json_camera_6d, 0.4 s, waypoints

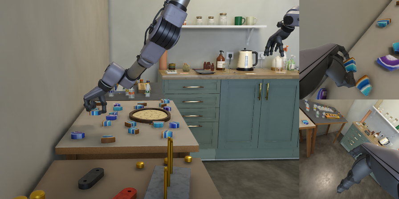R 662 -241 1533, 0 98 20, -30 -19 93, 96, tips 15 -12 123, 26 105 124, 5 106 125, -16 106 122, -40 102 103. L -245 66 1297, -1 98 20, 95 7 -29, 20, tips 15 -22 108, 23 -71 109, 5 -44 66, -11 -40 58, -27 -38 53. Base. Camera 375, 0 -98 -20
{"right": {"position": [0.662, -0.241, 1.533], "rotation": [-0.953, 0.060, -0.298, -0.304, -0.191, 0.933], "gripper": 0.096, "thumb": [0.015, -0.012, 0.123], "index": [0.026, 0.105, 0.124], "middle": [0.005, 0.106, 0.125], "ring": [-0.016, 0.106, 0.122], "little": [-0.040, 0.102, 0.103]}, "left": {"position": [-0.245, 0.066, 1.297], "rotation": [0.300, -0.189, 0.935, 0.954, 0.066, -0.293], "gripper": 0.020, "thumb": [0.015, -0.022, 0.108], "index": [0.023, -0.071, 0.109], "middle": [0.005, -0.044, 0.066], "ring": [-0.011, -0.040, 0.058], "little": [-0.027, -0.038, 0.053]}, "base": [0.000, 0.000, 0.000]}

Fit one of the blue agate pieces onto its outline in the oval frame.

{"right": {"position": [0.662, -0.241, 1.533], "rotation": [-0.953, 0.062, -0.297, -0.304, -0.192, 0.933], "gripper": 0.096, "thumb": [0.015, -0.012, 0.123], "index": [0.026, 0.105, 0.124], "middle": [0.005, 0.106, 0.125], "ring": [-0.016, 0.106, 0.122], "little": [-0.040, 0.102, 0.103]}, "left": {"position": [-0.185, 0.062, 1.317], "rotation": [0.783, -0.125, 0.609, 0.621, 0.157, -0.768], "gripper": 0.006, "thumb": [0.017, -0.030, 0.106], "index": [0.023, -0.064, 0.106], "middle": [0.005, -0.045, 0.063], "ring": [-0.011, -0.041, 0.056], "little": [-0.027, -0.039, 0.052]}, "base": [0.000, 0.000, 0.000]}
